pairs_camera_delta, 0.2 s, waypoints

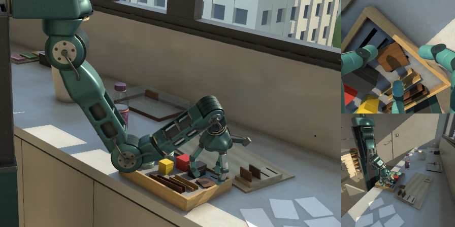R 124 185 1594, -10 92 37, -53 27 -80, 66, tips 0 -41 152, 36 21 152, -36 21 152. Base. Camera 1663, 7 -94 -35

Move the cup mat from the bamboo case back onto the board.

position x=-2 y=-2 z=+3 rotation rx=-8.1 ry=+1.2 rz=-3.5 grip=+1 thumb thumb_x=+0 thumb_y=+1 thumb_z=+0 index index_x=+0 index_y=+0 index_z=+0 middle middle_x=+0 middle_y=+0 middle_z=+0
